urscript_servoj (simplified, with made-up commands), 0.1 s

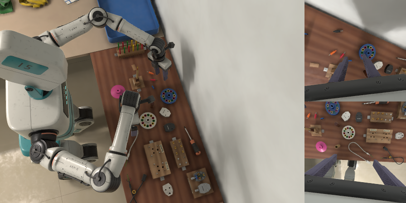R joints 118 36 -94 102 -65 97 -113, 417 -140 292, 0 0 -100, 0 -100 0, 128. L joints 104 19 -120 60 -62 64 68, 632 139 127, 14 -15 -98, 56 -80 20, 50. Torso joints 291. Base. Camera 366 -513 1514, 12 34 -93, 98 -19 6
right: servoj([2.0537, 0.6227, -1.6398, 1.7767, -1.1417, 1.6993, -1.9730])
right: rq_move(0)
left: servoj([1.8159, 0.3304, -2.0963, 1.0388, -1.0869, 1.1232, 1.1913])
left: rq_move(156)
set_torso([0.291])
set_base([0.000, 0.000, 0.0000])

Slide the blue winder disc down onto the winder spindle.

left: servoj([1.8392, 0.2639, -2.1289, 1.0956, -1.1744, 1.0748, 1.2034])
set_base([0.000, 0.000, 0.0001])
